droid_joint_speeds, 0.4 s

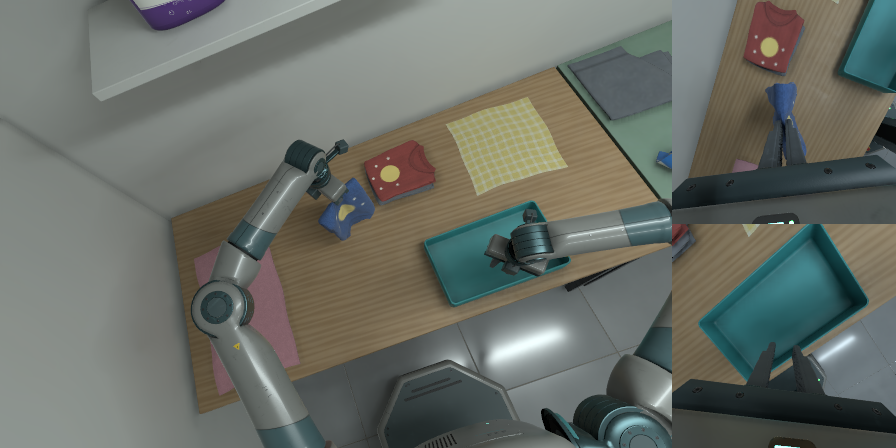R joints 99 61 -108 137 -99 79 -58, 446 -285 142, 8 0 -100, -71 -70 -6, 32. L joints 105 17 -100 68 105 -83 -10, 745 70 287, 9 -9 -99, -87 -49 -4, 7. Torso joints 717. Base. Camera 261 29 1207, 41 6 -91, -30 -93 -20

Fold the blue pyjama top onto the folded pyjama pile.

[0.00, 0.00, 0.00, 0.00, 0.00, 0.00, 0.00, 0.75, -0.09, -0.08, 0.09, -0.26, 0.27, 0.01, 0.17, 0.95, 0.001, 0.000, 0.000, 0.000]
